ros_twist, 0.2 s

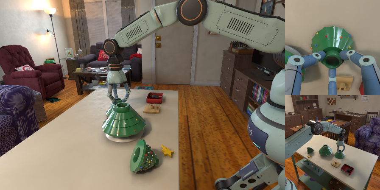R 630 -117 873, -1 0 -100, -45 -89 1, 35, tips 0 -26 146, 22 12 146, -22 12 146. Base. Camera 385 638 1176, 15 -93 -34, -99 -15 -3

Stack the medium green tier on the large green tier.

twist: {linear: {x: 0.000, y: 0.000, z: 0.000}, angular: {x: 0.00, y: 0.00, z: 0.00}}
gripper: {position: 0.019}
thumb: {thumb_x: 0.000, thumb_y: 0.022, thumb_z: -0.011}
index: {index_x: -0.026, index_y: -0.010, index_z: -0.017}
middle: {middle_x: 0.027, middle_y: -0.010, middle_z: -0.016}
cmd_vel: {linear: {x: 0.000, y: 0.000}, angular: {z: 0.00}}
